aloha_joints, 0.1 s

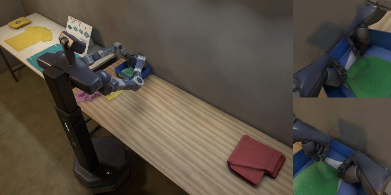R joints 7 64 -60 42 63 -55 28, 665 8 856, -23 42 -88, 97 12 -20, 2, tips 14 36 125, 22 52 126, 5 55 124, -13 47 122, -28 49 109. L joints 10 66 -49 37 54 -67 -10, 673 103 857, -22 -2 -98, -87 46 19, 1, tips 16 -36 125, 23 -51 126, 5 -54 124, -12 -47 121, -28 -49 109. Torso joints 572. Base. Camera -715 -1267 2305, 54 47 -69, 61 -79 -6
[0.180, 1.144, -0.860, 0.653, 0.951, -1.169, -0.171, 0.01, 0.016, -0.036, 0.125, 0.023, -0.051, 0.126, 0.005, -0.054, 0.124, -0.012, -0.047, 0.121, -0.028, -0.049, 0.109, 0.125, 1.116, -1.042, 0.726, 1.100, -0.966, 0.490, 0.02, 0.014, 0.036, 0.125, 0.022, 0.052, 0.126, 0.005, 0.055, 0.124, -0.013, 0.047, 0.122, -0.028, 0.049, 0.109, 0.572, 0.000, 0.000, 0.000]

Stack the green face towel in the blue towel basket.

[0.181, 1.143, -0.861, 0.650, 0.948, -1.168, -0.174, 0.00, 0.018, -0.068, 0.110, 0.019, -0.032, 0.117, 0.005, -0.048, 0.121, -0.012, -0.047, 0.122, -0.028, -0.049, 0.109, 0.132, 1.124, -1.068, 0.724, 1.124, -0.958, 0.489, 0.00, 0.019, 0.071, 0.109, 0.019, 0.031, 0.117, 0.005, 0.049, 0.122, -0.013, 0.048, 0.122, -0.027, 0.050, 0.109, 0.574, 0.000, 0.000, 0.000]
